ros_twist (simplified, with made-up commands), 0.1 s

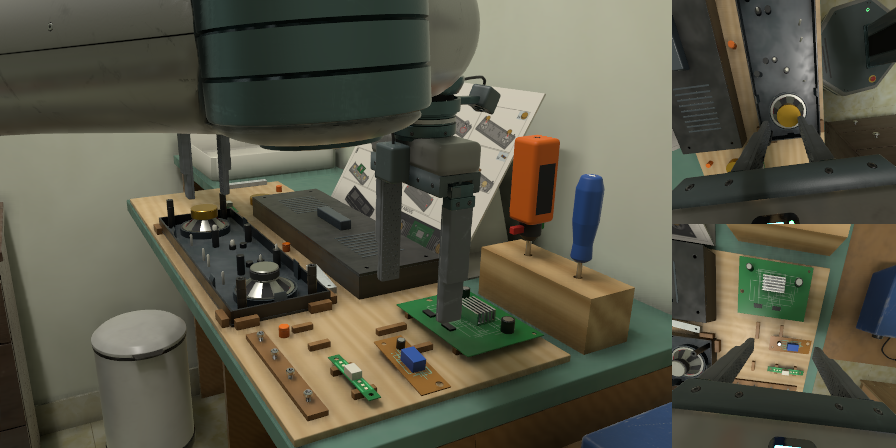R 518 -415 894, 0 0 -100, -15 -99 0, 106. L 514 128 887, 0 0 -100, -99 12 0, 50. Base. Camera 97 -878 1167, 54 78 -31, 82 -57 -1

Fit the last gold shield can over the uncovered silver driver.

right_twist: {linear: {x: 0.000, y: 0.000, z: 0.000}, angular: {x: 0.00, y: 0.00, z: 0.00}}
right_gripper: {position: 0.106}
left_twist: {linear: {x: 0.178, y: 0.119, z: 0.006}, angular: {x: -0.01, y: -0.02, z: 0.69}}
left_gripper: {position: 0.050}
cmd_vel: {linear: {x: 0.000, y: 0.000}, angular: {z: 0.00}}
